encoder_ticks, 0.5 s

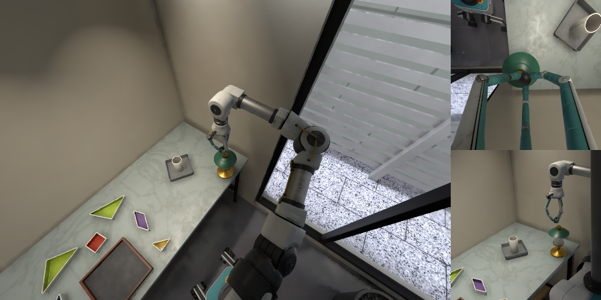R joints -25 116 40 87 -69 96 -144, 513 -428 247, 1 0 -100, 92 -39 1, 21, tips 0 -18 199, 14 8 199, -15 8 199. Torso joints 260. Base. Camera 129 -63 975, 41 -42 -81, -72 -70 0
1763,3364,2503,3039,1263,3135,412,21,0,-18,199,14,8,199,-15,8,199,260,0,0,2048

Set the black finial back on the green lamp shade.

1781,3333,2490,3057,1246,3149,400,7,0,-6,195,-4,0,193,3,-2,192,260,0,0,2048
